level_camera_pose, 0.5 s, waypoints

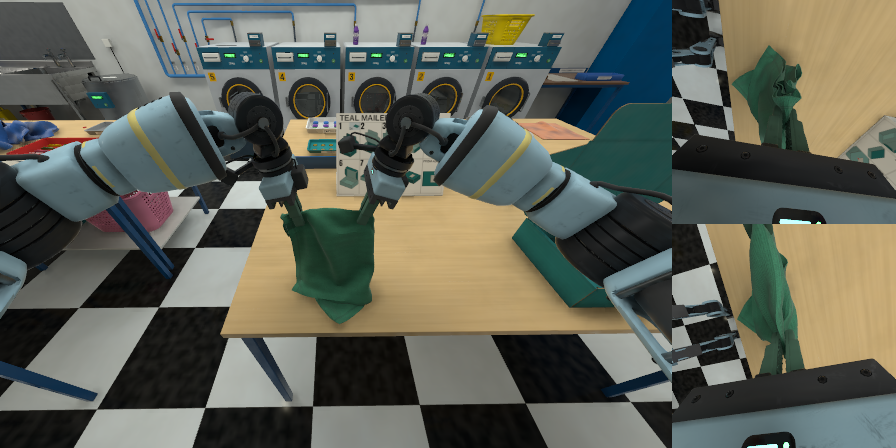R 57 311 368, -30 95 0, 0 0 100, 6. L -80 314 368, 22 98 0, 0 0 100, 7. Base. Head 0 42. Camera 513, 0 67 74, 100 0 0
R514578342470595500500500600006 L480579342522598500500500600007 B500500500 E500500

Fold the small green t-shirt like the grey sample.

R514578341470595500500500600006 L480579341522598500500500600004 B502500500
